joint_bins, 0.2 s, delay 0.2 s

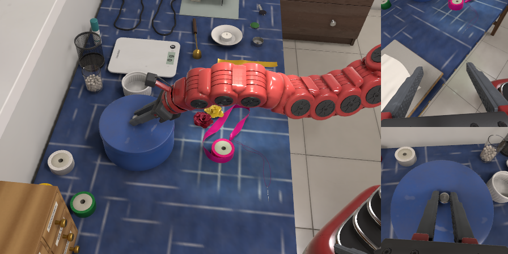R joints 51 18 -12 14 -30 -23 -160, 655 -654 109, 39 -59 -71, -84 -55 0, 20. L joints -34 12 29 18 95 -32 117, 584 -92 133, -1 -75 -66, -100 3 -2, 80. Torso joints 645. Camera 997 -53 944, -41 -46 -79, -77 64 3

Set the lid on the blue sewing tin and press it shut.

128 128 129 127 128 129 129 1 128 128 128 128 127 128 128 255 128
